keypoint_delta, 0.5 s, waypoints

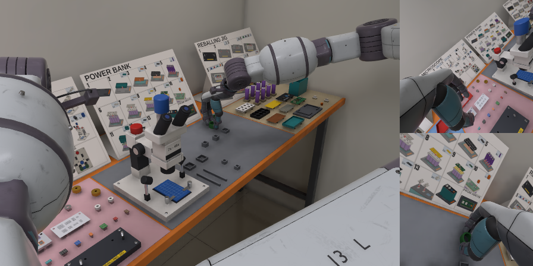R 39 587 1190, 0 100 0, -54 0 84, 24, tips 22 35 153, 30 79 154, 5 79 154. L -297 384 565, 0 100 0, 49 0 -87, 42, tips 21 -27 153, 30 -89 155, 6 -89 154. Base. Camera 608, -1 47 88, 100 2 0

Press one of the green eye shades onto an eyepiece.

R500428500492501513508501488t501519495i500490497m500494498 L500500500502500496498500504t500500500 B500500500
